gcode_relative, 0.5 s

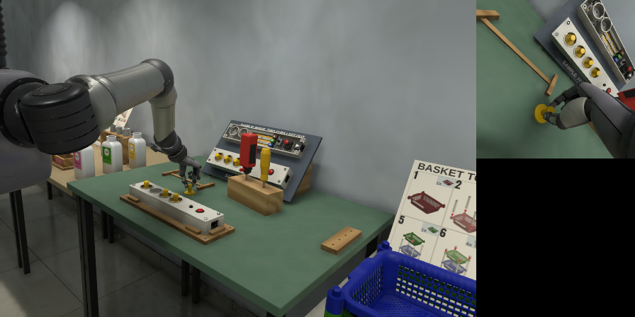R 631 -32 34, 0 0 -100, 91 -42 0, 3, tips 13 29 104, 13 51 105, 6 36 58, -8 34 52. Base. Camera -307 -666 433, 87 42 -26, 45 -89 5

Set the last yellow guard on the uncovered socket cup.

G91 G1 X-25.9 Y4.5 Z54.4 A-1.4 B0.6 C0.0 S0.0
M100 (thumb) 0.1 -1.1 0.2
M100 (middle) 0.0 0.1 -3.1
M100 (ring) 0.0 0.1 -3.3
